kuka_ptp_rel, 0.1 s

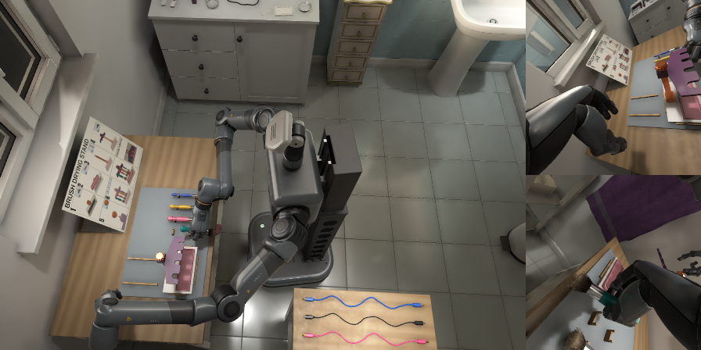R joints 39 40 -68 129 25 -59 1, 432 75 89, 43 1 -90, 9 100 5, 20, tips 16 27 124, 25 63 125, 6 64 125, -13 41 57. L joints 60 55 -17 60 90 -97 -52, 661 374 277, -1 -1 -100, -44 90 0, 46, tips 17 -15 124, 26 -78 125, 6 -78 125, -13 -40 66. Torso joints 601. Base. Camera 204 591 1597, -4 -44 -90, -99 10 -1

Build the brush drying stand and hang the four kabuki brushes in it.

R: PTP_REL {A1 -1.40, A2 -1.55, A3 -2.36, A4 0.18, A5 -7.77, A6 -0.63, A7 0.66}
R: GRIP(4.9)
R: SET_ring({ring_x -0.1, ring_y 0.9, ring_z -0.8})
L: GRIP(46.2)
